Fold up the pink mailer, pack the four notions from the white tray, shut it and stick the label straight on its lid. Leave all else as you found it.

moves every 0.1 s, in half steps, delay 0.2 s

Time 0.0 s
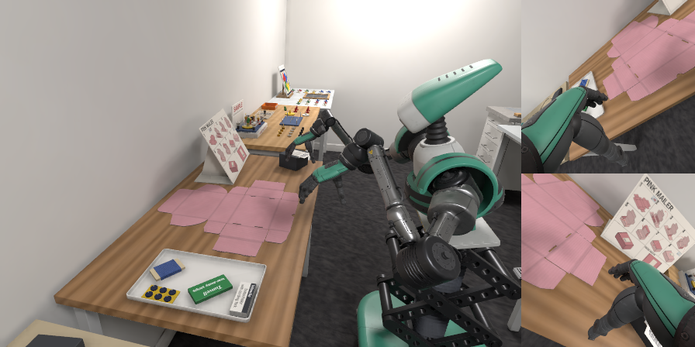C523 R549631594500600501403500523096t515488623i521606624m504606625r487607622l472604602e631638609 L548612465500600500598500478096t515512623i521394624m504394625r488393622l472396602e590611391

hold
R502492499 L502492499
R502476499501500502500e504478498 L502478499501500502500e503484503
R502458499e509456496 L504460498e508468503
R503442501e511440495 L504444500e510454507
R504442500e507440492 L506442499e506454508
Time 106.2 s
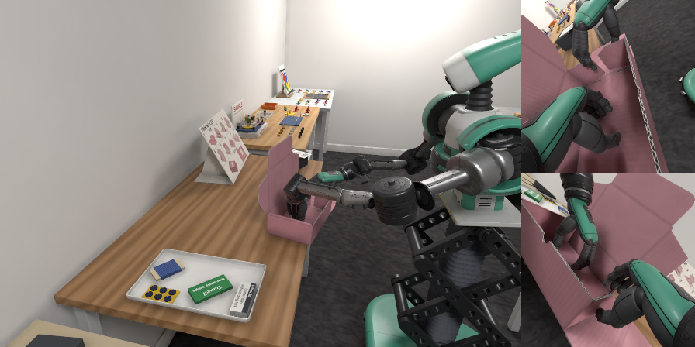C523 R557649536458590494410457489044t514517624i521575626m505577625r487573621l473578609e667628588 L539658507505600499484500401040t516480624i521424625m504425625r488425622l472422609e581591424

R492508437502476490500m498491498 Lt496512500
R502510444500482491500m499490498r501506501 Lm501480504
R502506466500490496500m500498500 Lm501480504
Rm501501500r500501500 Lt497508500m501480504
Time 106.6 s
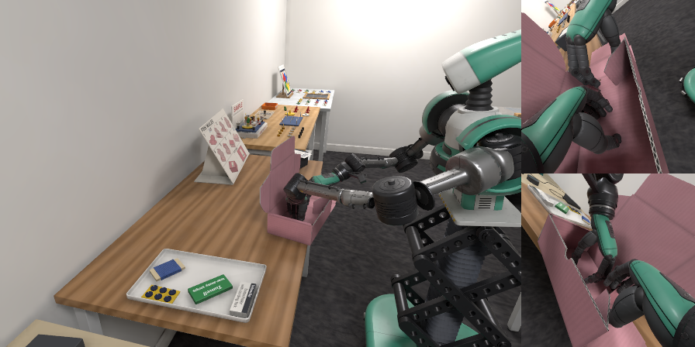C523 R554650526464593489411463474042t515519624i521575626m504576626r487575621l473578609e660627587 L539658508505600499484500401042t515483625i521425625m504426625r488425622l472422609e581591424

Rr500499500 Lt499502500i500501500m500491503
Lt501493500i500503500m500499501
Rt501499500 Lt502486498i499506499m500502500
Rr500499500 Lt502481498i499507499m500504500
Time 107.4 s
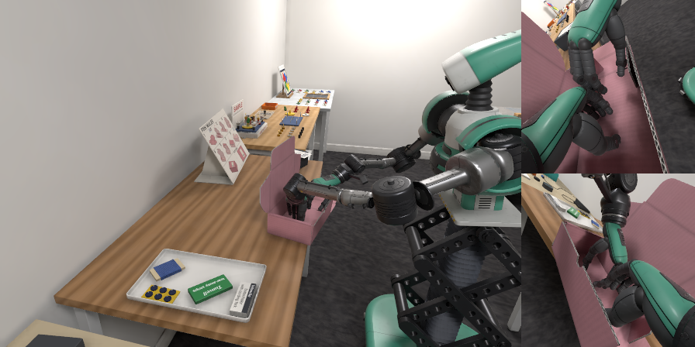C523 R555650522467594488411465470040t515520624i521575626m504575625r488576622l473577609e658627587 L539659508505600498484499401036t515480624i520433624m504425624r488425622l472422609e581591424

R502460565500508504500t500498500 Lt501497500i500495501m500501501
R512478585499500503500t500499500 Lt501499500
R527500603499490498500t499500500 Lt501500501i500496501
R534512614499486498500t499501500 Lt501501501
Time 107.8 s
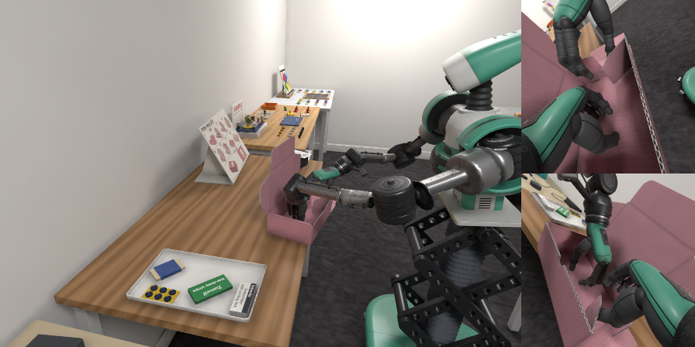C523 R555642532463592489411462475042t516518624i521575626m504575625r488576622l473577609e662621595 L539659507505600498483499401036t515478623i521430624m504425624r488425622l472422609e581591424

R538518617499484498500
R524530593499488498500 Lt501502501m500500502
R501548553499492498500 Li500495501
R480564514 L505538491
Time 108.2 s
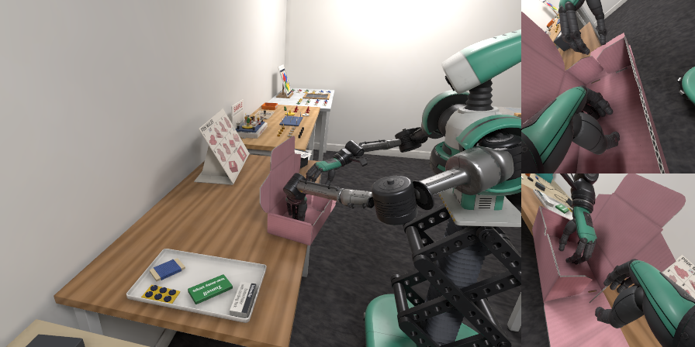C523 R562643551465593486414462467042t515518624i521575626m504575625r488576622l473577609e672608608 L539659508505600498483499401036t514478624i520430624m504425624r488425622l472422609e581591424

R470568492
R474550488
R486526493502500499500
hold
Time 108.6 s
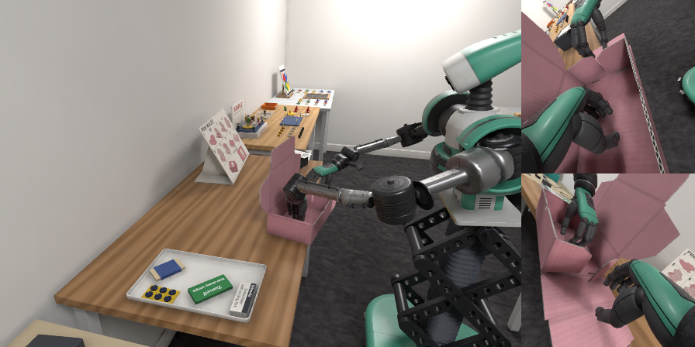C523 R561654557466593484415462464041t515519624i521575626m504575625r488576622l473577609e672607609 L539659508505600498483499401036t515479624i520430625m504426624r488425622l472422609e581591424

R494514501 Lt501502501
Rt500498501
R493512499t499498501 L506540493
R490502494499502503500
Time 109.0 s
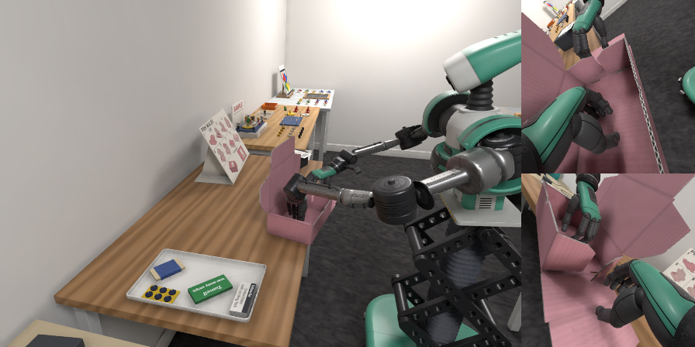C523 R560656556466593485415463464040t515520624i521575626m504575625r488576622l473577609e671608607 L539659508505600498484499401036t514479624i520429625m504426624r488425622l472422609e581591425

R486496489498506505500t499498500
R487496491 L505540491
hold
Rt502504500
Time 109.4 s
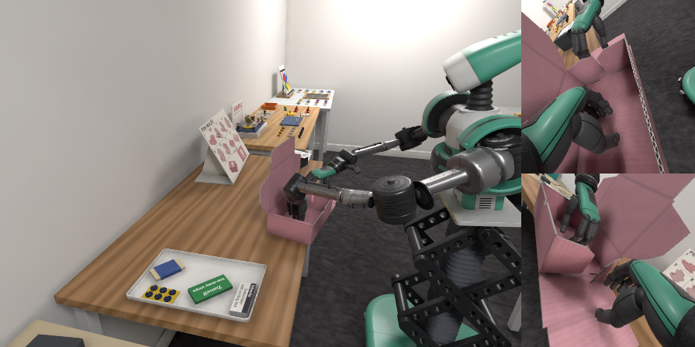C523 R559655555464592485414461466046t513514625i521575626m504575625r488576622l473577609e671610606 L539659508505600498484499401037t514479624i520429625m504426624r488425622l472422609e581591425

Rt501502500
hold
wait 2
R493506499
hold
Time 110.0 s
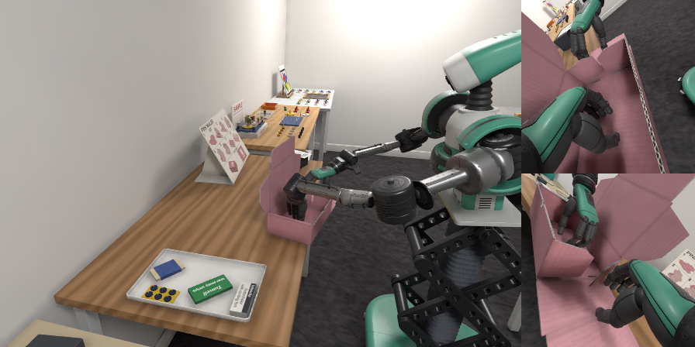C523 R558654555463592485415460466042t515518624i521575626m504575625r488576622l473577609e671611606 L539659508505600498483499401037t515479624i520429625m504426624r488425622l472422609e581591425

hold
hold
R497500479501500497500
R496496460502504495500
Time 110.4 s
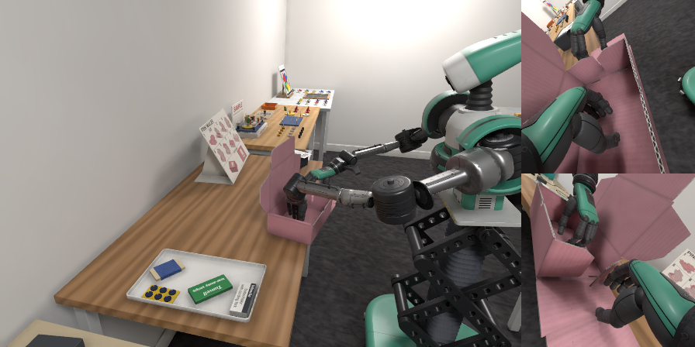C523 R558655555463592485415461466042t515518624i521575626m504575625r488576622l473577609e671611605 L539659508505600498483499401037t515479624i520429625m504426624r488425622l472422609e581591425

R493492448504508494500
R486490451502514495500
R480486454502520495500
R475486457502524495500
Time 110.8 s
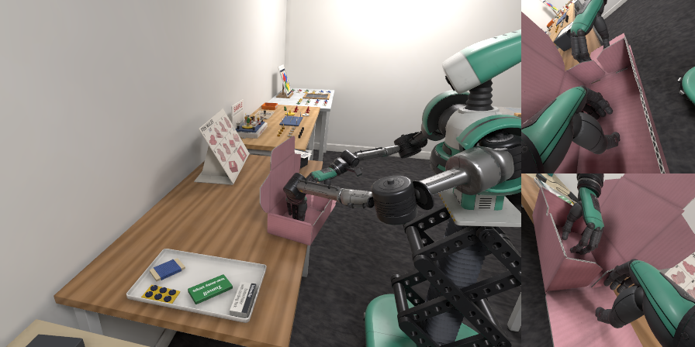C523 R557653546466593488412464470042t515518624i521575626m504575625r488576622l473577609e668618599 L539659508505600498483499401037t515479624i520429625m504426624r488425622l472422609e581591425

R470488456501526497500
R465492459502528499500
R461496465502526499500
R458498473502520499500
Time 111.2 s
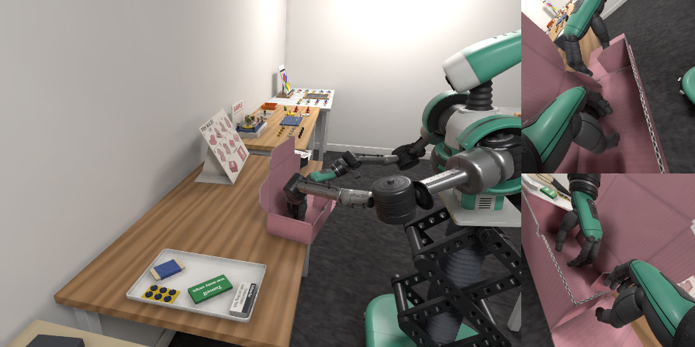C523 R553650539466594494407466485042t515518624i521575626m504575625r488576622l473577609e664625590 L539659508505600498483499401037t515479624i520429625m504426624r488425622l472422609e581591425

R470500483500510500500
R484502494500504500500
R494504501m500502501
hold
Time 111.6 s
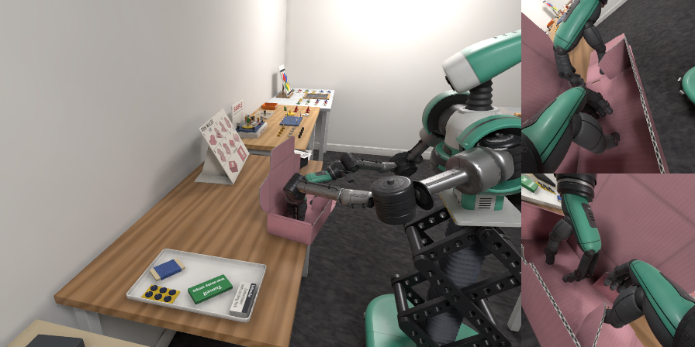C523 R547650535466594499406466496041t515518624i521575626m504574625r488576622l473577609e657631579 L539659508505600498483499401037t515479624i520429625m504426624r488425622l472422609e581591425

hold
R517498516499488498500m499501500
R538488533499478498500e536468571
R540462543500474500500
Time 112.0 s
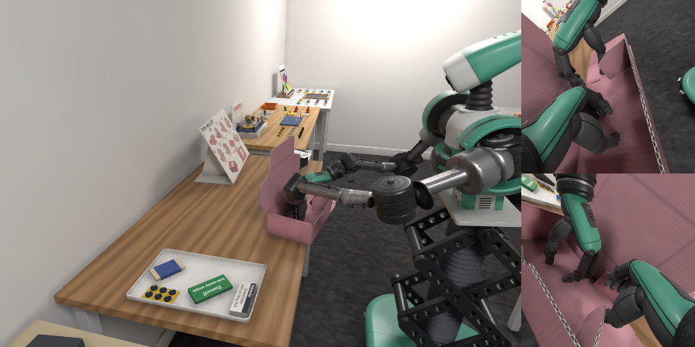C523 R548650535466594498406466496042t515518624i521575626m504575626r488576622l473577609e657631579 L539659508505600498483499401037t515479624i520429625m504426624r488425622l472422609e581591425

R537442540498476505500t500499500i500502500m500502500r500501500l500501500
R555460536497488521500
R580498533495500536500t500498500i500503500r500502500l500503500e638480534
R591528523494508543500r500502500l500502500e659496500
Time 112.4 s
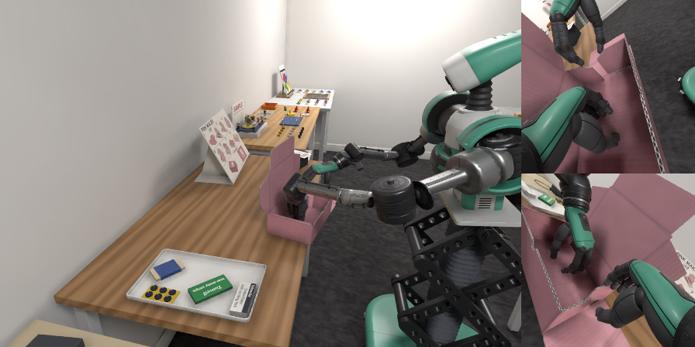C523 R558640543461592492411460480044t515518624i521576626m503577626r488576622l473578609e669622596 L539659508505600498483499401037t515479624i521429625m504426624r488425622l472422609e581591425

R584538513494508543500i500501500e659514449
R577544508494510538500t500498500i500501500m500502500r500502500l500502500
R576544510494512538500
R577548512494512538500l500501500
